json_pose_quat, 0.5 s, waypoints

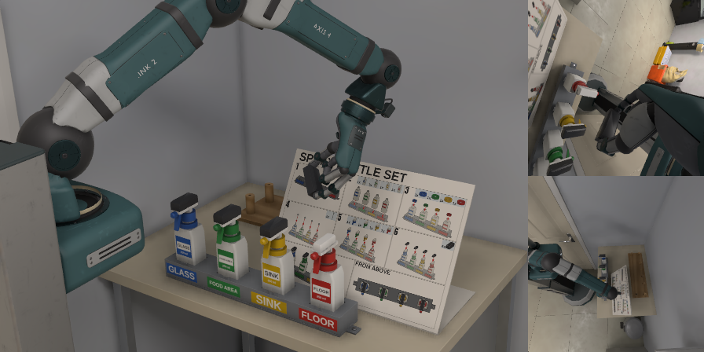R 503 -188 311, -12 74 -67, -66 -56 -50, 39, tips 15 9 124, 15 80 125, 6 45 63. Base. Camera -676 -949 889, 74 56 -38, 59 -81 -4
{"arm": {"position": [0.503, -0.188, 0.311], "rotation": [0.359, -0.861, 0.303, 0.197], "gripper": 0.039, "thumb": [0.015, 0.009, 0.124], "index": [0.015, 0.080, 0.125], "middle": [0.006, 0.045, 0.063]}, "base": [0.000, 0.000, 0.000]}

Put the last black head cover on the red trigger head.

{"arm": {"position": [0.501, -0.202, 0.264], "rotation": [0.215, -0.764, 0.592, 0.138], "gripper": 0.024, "thumb": [0.016, 0.028, 0.122], "index": [0.016, 0.062, 0.123]}, "base": [0.001, 0.000, 0.000]}
